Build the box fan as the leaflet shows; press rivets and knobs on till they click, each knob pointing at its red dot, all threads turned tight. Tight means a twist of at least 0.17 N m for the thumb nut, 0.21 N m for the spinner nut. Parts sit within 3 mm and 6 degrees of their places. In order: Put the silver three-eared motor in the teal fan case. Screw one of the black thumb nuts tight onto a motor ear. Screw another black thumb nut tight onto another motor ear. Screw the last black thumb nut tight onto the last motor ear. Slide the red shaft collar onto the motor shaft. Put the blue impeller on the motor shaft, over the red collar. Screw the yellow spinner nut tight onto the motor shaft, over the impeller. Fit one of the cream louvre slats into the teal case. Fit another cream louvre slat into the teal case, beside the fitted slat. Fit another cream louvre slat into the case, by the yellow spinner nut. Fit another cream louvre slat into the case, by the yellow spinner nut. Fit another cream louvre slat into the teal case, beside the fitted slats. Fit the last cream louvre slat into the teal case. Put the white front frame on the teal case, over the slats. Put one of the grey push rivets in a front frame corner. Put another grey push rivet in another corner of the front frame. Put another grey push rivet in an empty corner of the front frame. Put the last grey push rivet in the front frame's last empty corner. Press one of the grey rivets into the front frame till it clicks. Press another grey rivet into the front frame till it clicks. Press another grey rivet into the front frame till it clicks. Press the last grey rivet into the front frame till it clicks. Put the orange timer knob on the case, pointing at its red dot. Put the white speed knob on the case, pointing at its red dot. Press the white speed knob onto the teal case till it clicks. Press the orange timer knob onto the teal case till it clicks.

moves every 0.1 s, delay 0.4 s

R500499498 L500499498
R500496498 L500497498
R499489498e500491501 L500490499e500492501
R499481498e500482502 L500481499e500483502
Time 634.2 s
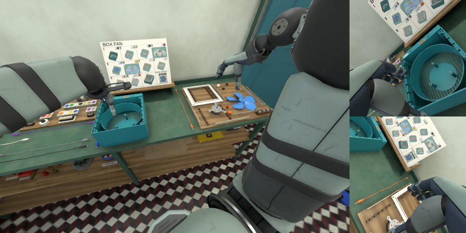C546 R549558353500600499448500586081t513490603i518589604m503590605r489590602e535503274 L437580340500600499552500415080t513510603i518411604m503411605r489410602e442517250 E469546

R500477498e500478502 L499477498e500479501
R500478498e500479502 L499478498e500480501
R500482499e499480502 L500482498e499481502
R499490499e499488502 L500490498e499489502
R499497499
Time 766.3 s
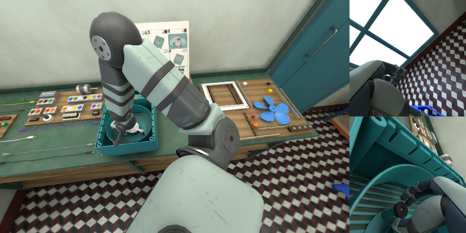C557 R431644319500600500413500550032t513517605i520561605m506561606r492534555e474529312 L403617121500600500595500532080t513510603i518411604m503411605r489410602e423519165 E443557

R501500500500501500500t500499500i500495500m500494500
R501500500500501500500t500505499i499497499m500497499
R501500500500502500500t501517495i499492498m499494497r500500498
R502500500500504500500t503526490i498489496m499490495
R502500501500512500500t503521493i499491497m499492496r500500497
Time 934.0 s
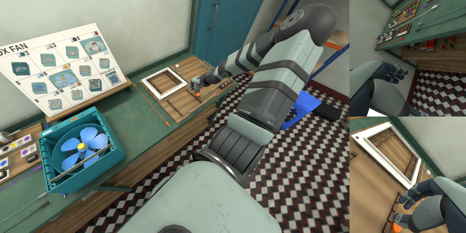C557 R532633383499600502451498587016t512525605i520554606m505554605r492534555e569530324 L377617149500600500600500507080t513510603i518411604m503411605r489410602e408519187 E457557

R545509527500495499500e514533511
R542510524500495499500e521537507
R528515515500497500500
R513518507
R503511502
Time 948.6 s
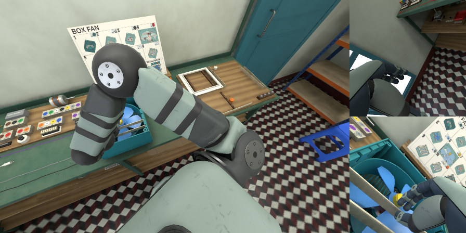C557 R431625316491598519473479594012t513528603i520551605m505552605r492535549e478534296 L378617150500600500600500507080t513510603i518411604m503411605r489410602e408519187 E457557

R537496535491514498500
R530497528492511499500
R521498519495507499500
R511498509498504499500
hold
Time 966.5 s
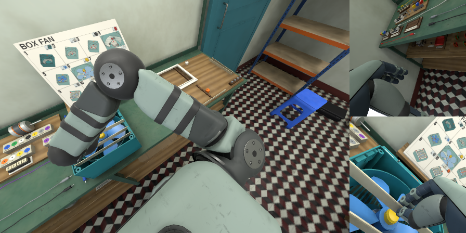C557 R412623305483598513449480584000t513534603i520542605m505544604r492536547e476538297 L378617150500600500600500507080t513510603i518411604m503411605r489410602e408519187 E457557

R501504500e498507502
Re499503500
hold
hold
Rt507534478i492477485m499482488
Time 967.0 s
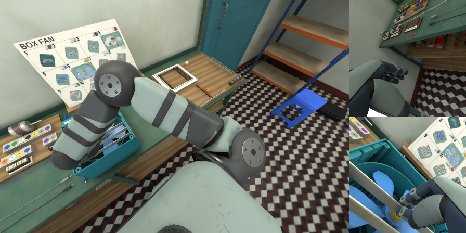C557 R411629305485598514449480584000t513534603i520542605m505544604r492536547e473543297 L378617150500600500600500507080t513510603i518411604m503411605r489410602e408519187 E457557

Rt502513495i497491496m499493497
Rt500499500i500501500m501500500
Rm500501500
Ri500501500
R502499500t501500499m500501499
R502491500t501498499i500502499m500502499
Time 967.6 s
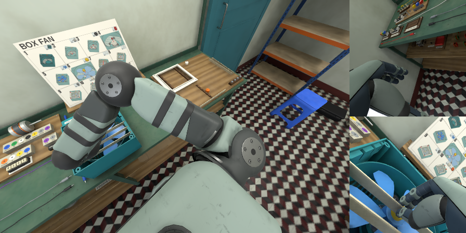C557 R411629305485598515449480584000t512533603i520542605m504544605r492536547e473543298 L378617150500600500600500507080t513510603i518411604m503411605r489410602e408519187 E457557

R502482501t501493500i500509499m500507499r500499502
R507476505t500491501i500512499m500508500r500499504
R516475510500500499500t500494501i500508500m500506501r500498505
R528484520499500499500t500498501r500499505
R539494529498499499500r500499504
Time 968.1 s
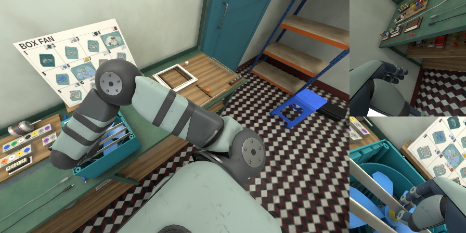C557 R411626305485598514449480584003t513531603i520545605m505547604r492536547e474542298 L378617150500600500600500507080t513510603i518411604m503411605r489410602e408519187 E457557

R544499534r500500503e532490538
R545500534499499498500e535493536
R544501533499499498500e538495534
R544501532499499499500
R544502532499499499500
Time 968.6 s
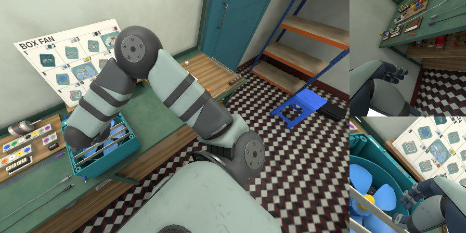C557 R425618315486598513448482583017t513524604i520554605m505554605r492534554e484533307 L378617150500600500600500507080t513510603i518411604m503411605r489410602e408519188 E457557

R544505533499499498500
R544507534499500498500
R544507533499500499500e559514527
R545508531498499499500
R547509530499499498500
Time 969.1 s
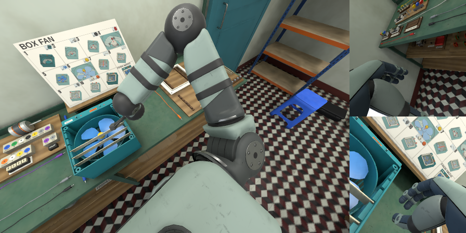C557 R448620333489599511446485583017t513525604i520554605m505554605r492534555e506530326 L377617149500600500600500507080t513510603i518411604m503411605r489410602e408519187 E457557

R548508528499499498500
R549507525
R550507524499499499500
R551508523499499498500e571547485
R552508521e567560477
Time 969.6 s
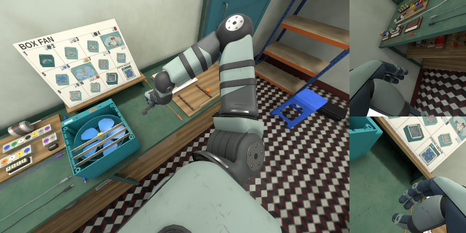C557 R472625350492599508444489582017t513525604i520554605m505554605r492534555e539538338 L377617149500600500600500507080t513510603i518411604m503411605r489410602e408519186 E457557

R552509520499500498500
R551509518499499498500
R551510516499499498500e528571463
R551510515499499498500e521547464
R553509514499499498500e514531468
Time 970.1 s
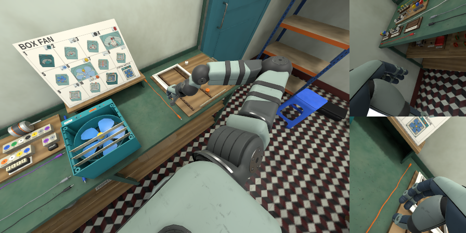C557 R499629362493600505443492582017t513525604i520554605m505554605r492534555e579561332 L377617149500600500600500507080t513510603i518411604m503411605r489410602e407520187 E457557

R553509514499499498500e511523472
R552509515499499498500e510510478
R552509515499499498500e510500483
R552508515499499498500
R551508515499499498500
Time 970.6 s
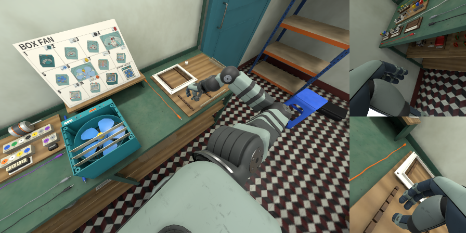C557 R526634371496600503441495580017t513525604i520554605m505554605r492534555e594594313 L377617150500600500600500507080t513510603i518411604m503411605r489410602e407519187 E457557

R547509514
R532515509500500498500
R515519504
R505513501
R501504500
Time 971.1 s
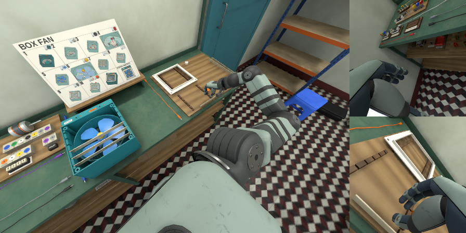C557 R554639380499600500439499579017t513525604i520554605m505554605r492534555e599596304 L377617149500600500600500507080t513510603i518411604m503411605r489410602e407519187 E457557

hold
hold
hold
hold
R499499499
R498499498
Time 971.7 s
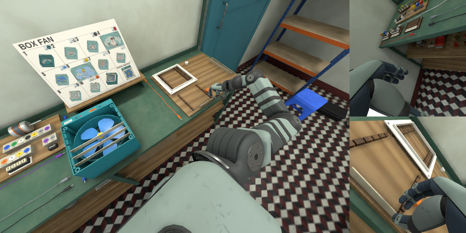C557 R561645382500600500439500579017t513525604i520554605m505554605r492534555e599596303 L377617149500600500600500507080t513510603i518411604m503411605r489410602e407519187 E457557

hold
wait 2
R499507500500499500500
R498514500500498500500
R498517500e497507500
R500516499
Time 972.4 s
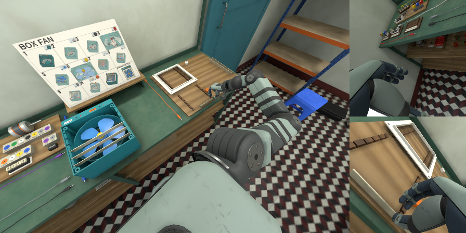C557 R560645381500600500439500579017t513525604i520554605m505554605r492534555e599596303 L377617149500600500600500507080t513510603i518411604m503411605r489410602e407519187 E457557

R500509499
R500502499
hold
hold
Rt500502500i500498500m500497500
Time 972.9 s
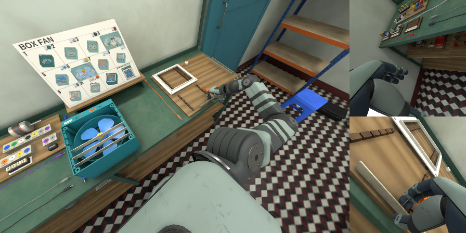C557 R560653381500600500438500578017t513525604i520554605m505554605r492534555e598598302 L377617149500600500600500507080t513510603i518411604m503411605r489410602e407519187 E457557

Rt500504500i500497500m500495500
hold
Rt500504500i500497500m500495500
Rt500503500i500497500m500495500
Rt499503500i500497500m500495500
Rt499503500i500496500m500495500
Rt500504500m500496500
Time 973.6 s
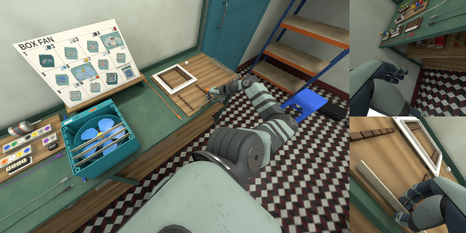C557 R560653382500600500438500578010t513528604i520551605m505550605r492534555e598598302 L377617149500600500600500507080t513510603i518411604m503411605r489410602e407519187 E457557

Rt500499500i500496500m500500499
Ri500496500m500500499
Ri500496501
Rt500504499i499500500m500498499
R500498499t501514496i498496498m500494498r500500499
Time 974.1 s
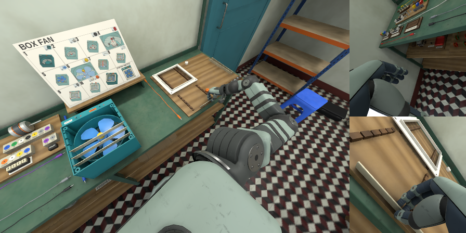C557 R560653382500600500438500578002t513531605i520547605m505544606r492534555e598599302 L377617149500600500600500507080t513510603i518411604m503411605r489410602e407519187 E457557

R500490499t504530486i497488493m499486493r500500498
R499480499t507541471i495479487m498479485
R495472498t509544464i494476484m497476481r500500498
R487469495t509544463i492477485m497475480r500500498
R471474489t509543464r500500498
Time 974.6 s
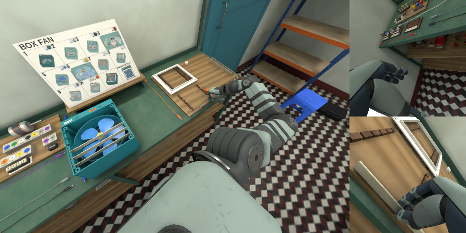C557 R560652381500600500438500578000t513533604i519544605m505544605r492534555e598598302 L377617149500600500600500507080t513510603i518411604m503411605r489410602e407519187 E457557

R456482484501500501500i494476484m497475480r500500498
R449486482r500500498e495500510
R448487481
R449487481501500501500r500500498
R449487481
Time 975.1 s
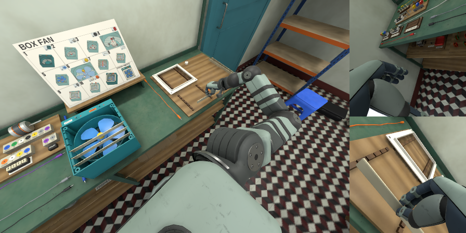C557 R550639378500600500438500578000t513535603i520544605m505543605r492534551e599595304 L377617149500600500600500507080t513510603i518411604m503411605r489410602e407519187 E457557

R448486482
R448486482500500502500m497474480r500501498
R449487481501500502500
R449487481
R449487481
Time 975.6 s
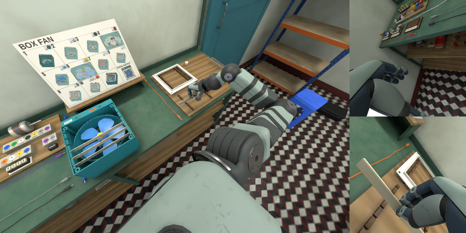C557 R522632369499600502438498578000t513535603i520544605m505543605r492534549e595589314 L377617149500600500600500507080t513510603i518411604m503411605r489410602e407519187 E457557

R449486480500500501500i494476485m497474479r499501500
R449486479501500502500
R449486479
R450487477
R451487474501500501500
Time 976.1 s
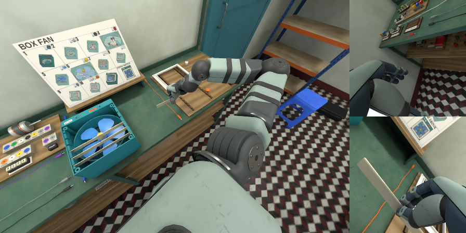C557 R494625359498600503438496578000t513535603i520544605m505543605r492535547e578563332 L377617149500600500600500507080t513510603i518411604m503411605r489410602e407519187 E457557

R452487472
R453489471t507542465
R454492471500500501500
R454495471501500502500e444493484
R453497472
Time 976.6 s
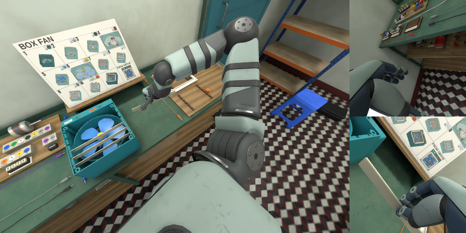C557 R467618347496600506438493578000t513535603i520544605m505543605r491536547e544539338 L377617149500600500600500507080t513510603i518411604m503411605r489410602e408519187 E457557

R453498472
R454498471501500501500
R454498471
R454497471501500501500e458509471
R454497472501500502500
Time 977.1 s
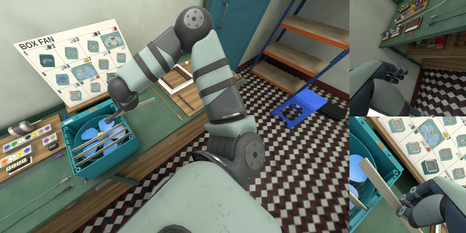C557 R440615332495600507439492578000t513535603i520544605m505543605r491536547e512532330 L377617149500600500600500507080t513510603i518411604m503411605r489410602e408519187 E457557

R454498473
R457500474501499501500t507542466i494476485m497474478
R471508481
R486515491
R496511498
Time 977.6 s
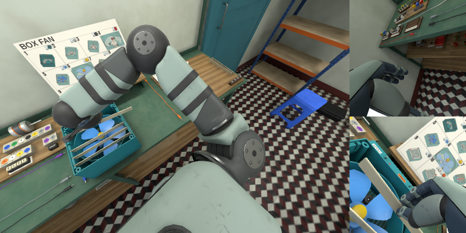C557 R414614316493599508439489579000t513535603i520544605m505543605r491536547e488535313 L378617149500600500600500507080t513510603i518411604m503411605r489410602e408519187 E457557

R501503501
hold
hold
hold
hold
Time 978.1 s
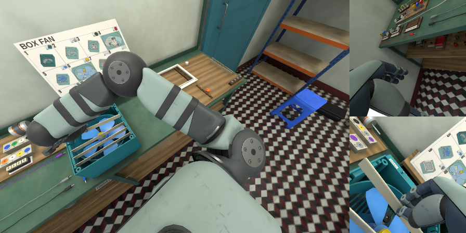C557 R403619309493599509439488578000t513535603i520544605m505543605r491536547e477541302 L378617150500600500600500507080t513510603i518411604m503411605r489410602e408519187 E457557

R502499500
R503499501m497473477
hold
R502499500
hold
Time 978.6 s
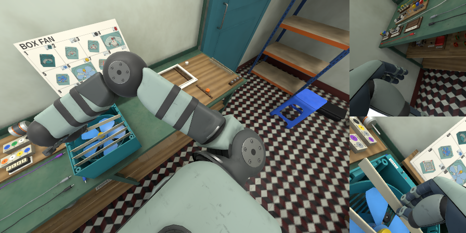C557 R403619309493599509438488578000t513535603i520544605m505543605r491536547e477541302 L378617150500600500600500507080t513510603i518411604m503411605r489410602e408519187 E457557

hold
R501501499502499501500
R501502498505497503500
R501502498505496503500
R501502498504497503500
R501504499502498502500
R502506500
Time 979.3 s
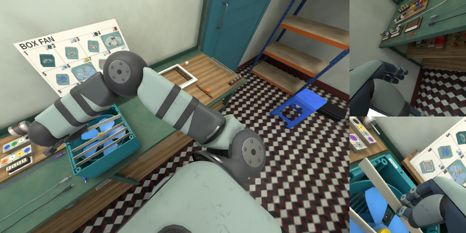C557 R403619310492599510438487577000t513535603i520544605m505543605r491536547e477541302 L378617150500600500600500507080t513510603i518411604m503411605r489410602e408519187 E457557

R503505502
R504504503501500499500
R504505502502500498500t507542467i494477486m497473476
R502507500502500498500
R501510500502500498500
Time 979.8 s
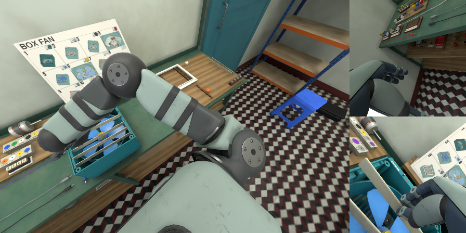C557 R403621309487598516435480573000t513535603i520544605m505543605r491536547e476542302 L378617150500600500600500507080t513510603i518411604m503411605r489410602e408519187 E457557

R501511500
R501510500
R502508500
hold
R502501499
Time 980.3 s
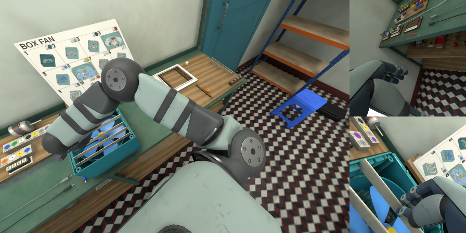C557 R403625310490598518434480573000t513535603i520544605m505543605r491536547e474544301 L378617150500600500600500507080t513510603i518411604m503411605r489410602e408519187 E457557

hold
hold
Rt504534478i495483491m498478483
Rt500513494i498494497m499491495
Rt500499500i499500500m500500501
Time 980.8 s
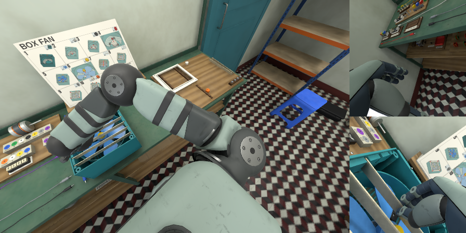C557 R403629310491598519434480573000t513535603i520544605m505543605r491536547e473546300 L378617150500600500600500507080t513510603i518411604m503411605r489410602e408519187 E457557

Ri499501500m500501500
Rt500499500
R501498500i500500499m500500499
R501491500t500498500i500502499m500502499
R502482500500501500500t500493500i500507499m501507499r500499502
R507477503499502499500t500491501i500508500m501509500r500499504
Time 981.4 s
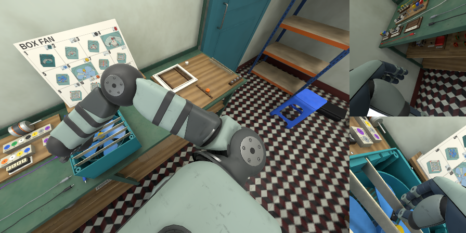C557 R403629310491598519434480573000t513533603i520546606m505545606r491536547e473547300 L378617150500600500600500507080t513510603i518411604m503411605r489410602e408519187 E457557

R512476509498503499500t500494501i500505501m500506501r501499504
R524483518496507498500r501499505e515489518
R536492527494511497500r500499504
R541496531493512496500r500499504
R542497531493512496500r500500502e524485520
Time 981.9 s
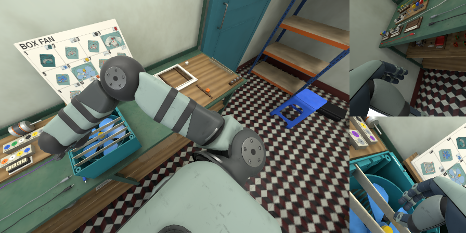C557 R405621311492598518435481574014t513526604i520553605m505552605r491535550e475543301 L378617150500600500600500507080t513510603i518411604m503411605r489410602e408519187 E457557

R541497530493512497500e525486518
R538496527494511497500
R531497522495509498500
R523499516496506499500
R512499509498503499500
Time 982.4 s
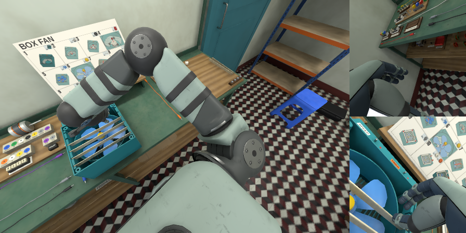C557 R424618325500600507451494587016t513525604i520554605m505554606r492534555e486535312 L378617149500600500600500507080t513510603i518411604m503411605r489410602e408519187 E457557

R504499503
hold
R501499499500500500500
hold
B501494500
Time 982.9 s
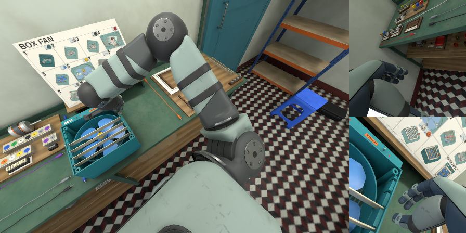C557 R436617333503600499462502592016t513525604i520554605m505554606r492534555e497532320 L377617149500600500600500507080t513510603i518411604m503411605r489410602e408519187 E457557

B501484500
B502472500
B503462500
B505453500
B505446500
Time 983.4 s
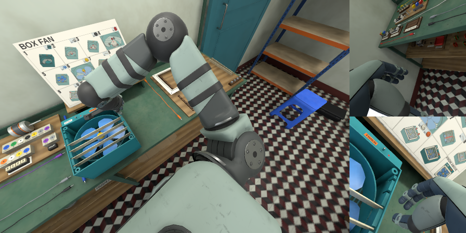C557 R436617334504600500462502592016t513525604i520554605m505554606r492534555e497532321 L378618150500600501600500507080t513510603i518411604m503411605r489410602e408519187 E457557

B505440500
B506436500
B506435500
B506436499
B506438499
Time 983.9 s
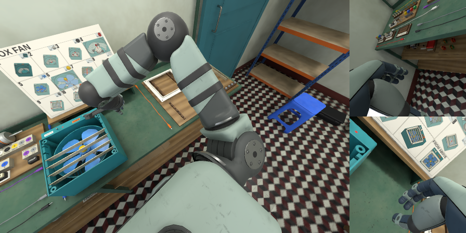C557 R436617334504600499462502592016t513525604i520554605m505554606r492534555e495532319 L378617150500600500600500507080t513510603i518411604m503411605r489410602e406519185 E457557

B506442500
B505448500
B504457500
B503466500
B502476500
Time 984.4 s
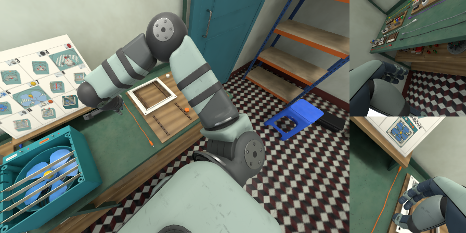C557 R436617333503600499462502592016t513525604i520554605m505554606r492534555e494532318 L377617149500600500600500507080t513510603i518411604m503411605r489410602e405519184 E457557

B501488500
hold
hold
hold
hold
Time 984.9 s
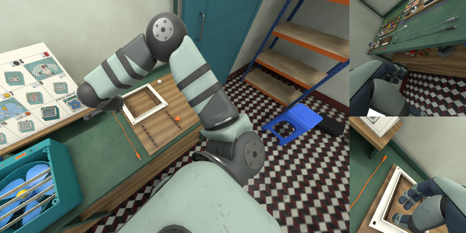C557 R435617333503600499462502592016t513525604i520554605m505554606r492534555e495532319 L377616149500600500600500507080t513510603i518411604m503411605r489410602e407519185 E457557

hold
hold
hold
hold
hold
